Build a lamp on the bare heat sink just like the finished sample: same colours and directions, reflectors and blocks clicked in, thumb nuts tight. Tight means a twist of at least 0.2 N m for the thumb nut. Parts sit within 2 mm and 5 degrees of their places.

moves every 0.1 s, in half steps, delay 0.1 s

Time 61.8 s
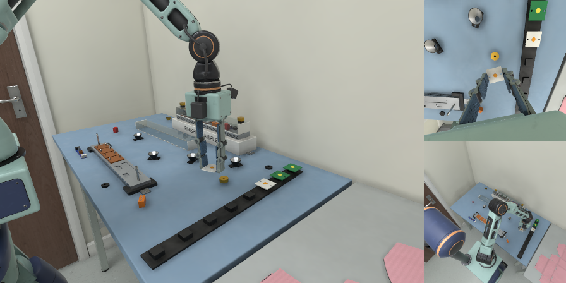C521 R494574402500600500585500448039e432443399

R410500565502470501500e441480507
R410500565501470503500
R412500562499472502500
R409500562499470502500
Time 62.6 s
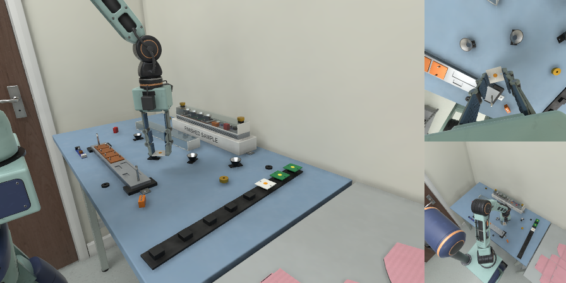C521 R455573430500600500600500491039e407436400

R411500563502472501500
R411498563502470501500
R411498563500470500500
R413498563500470500500
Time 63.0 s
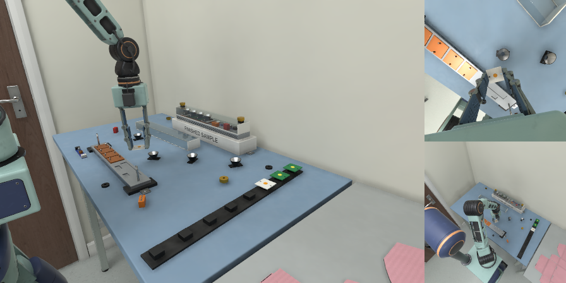C521 R435573444500600500599500513039e397436401

R411498563502470501500e459510511
R412498562501470503500e458514513
R410498565501470503500e462516514
R411500563500470500500
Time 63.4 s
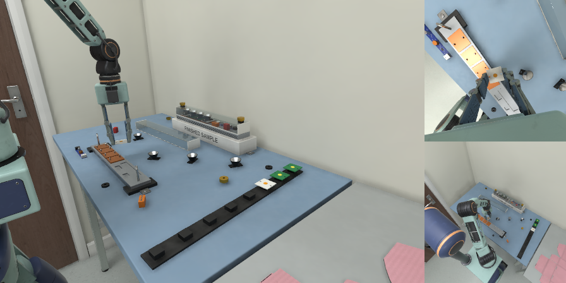C521 R415573458499600499593501536039e387438404

R414498561500470500500
R414500561502472501500
R427514553502478501500
R447528537502482501500
